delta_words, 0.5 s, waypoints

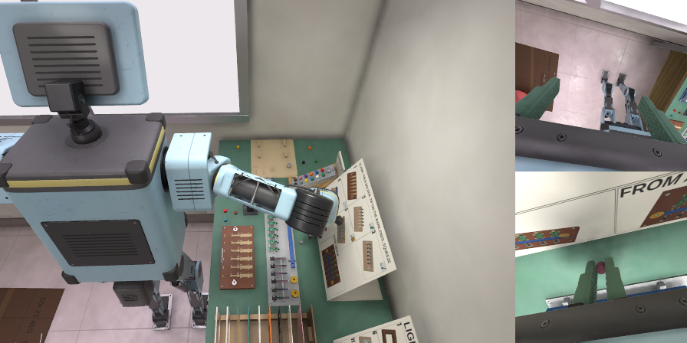R 204 1109 600, 1 100 0, 3 0 -100, 13. L -693 671 970, 0 100 0, 100 0 3, 110. Base. Camera 1146, 0 77 64, 100 0 0

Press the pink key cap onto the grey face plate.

R left 43 up 42 away 88 tipaway 0 close 13 L right 0 B500500500
